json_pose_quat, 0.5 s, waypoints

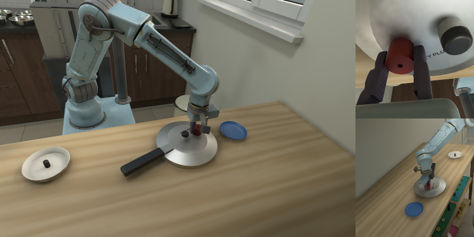R 439 368 54, 0 0 -100, 3 -100 0, 32. Camera 880 90 509, -70 34 -63, 35 93 10
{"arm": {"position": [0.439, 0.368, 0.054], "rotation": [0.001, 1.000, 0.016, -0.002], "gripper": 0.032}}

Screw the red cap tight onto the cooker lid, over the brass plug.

{"arm": {"position": [0.426, 0.376, 0.051], "rotation": [0.004, 0.879, -0.477, 0.000], "gripper": 0.001}}
